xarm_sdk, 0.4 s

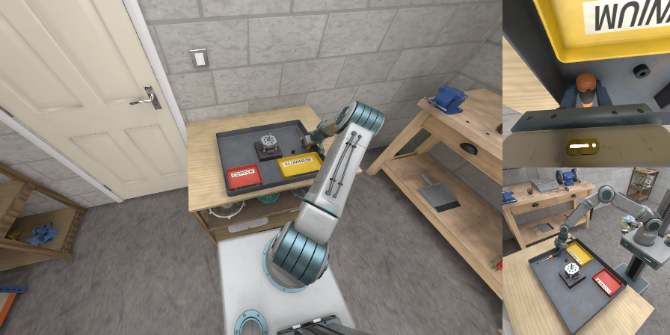R 644 -350 19, 41 2 -91, -4 100 1, 33. Base. Camera -3 134 755, 60 -13 -79, -21 -98 0
arm.set_servo_cartesian([644.3, -349.5, 19.4, 179.4, 24.5, -178.1])
arm.set_gripper_position(254)
base.move(0.0, 0.0, 0.0)

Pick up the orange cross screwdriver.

arm.set_servo_cartesian([621.8, -346.6, 61.0, 179.4, 24.6, -178.1])
arm.set_gripper_position(1)
